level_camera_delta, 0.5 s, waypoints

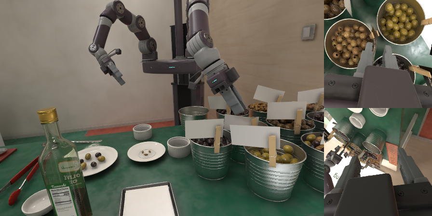R -223 106 920, 60 68 -42, -7 57 82, 72. L 221 170 510, 46 84 -27, -57 5 -82, 22. Camera 376, -2 29 96, 100 7 0

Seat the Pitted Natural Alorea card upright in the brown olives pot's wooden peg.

R500500500 L504530501500500500500
